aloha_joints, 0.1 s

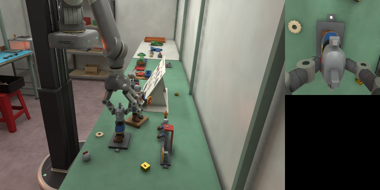R joints 56 49 12 107 -22 27 -45, 432 -375 974, 6 0 -100, 100 7 6, 34, tips 0 -29 175, 30 94 176, 0 28 177, -30 98 175. Torso joints 976. Camera 639 -1185 1425, -12 91 -41, 99 14 3
[0.980, 0.854, 0.202, 1.862, -0.389, 0.479, -0.794, 0.22, 0.000, -0.029, 0.175, 0.030, 0.094, 0.176, 0.000, 0.028, 0.177, -0.030, 0.098, 0.175, 0.976]

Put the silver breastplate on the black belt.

[0.976, 0.865, 0.198, 1.859, -0.388, 0.468, -0.788, 0.13, 0.000, 0.007, 0.158, 0.030, 0.094, 0.176, 0.000, -0.026, 0.146, -0.030, 0.098, 0.176, 0.976]
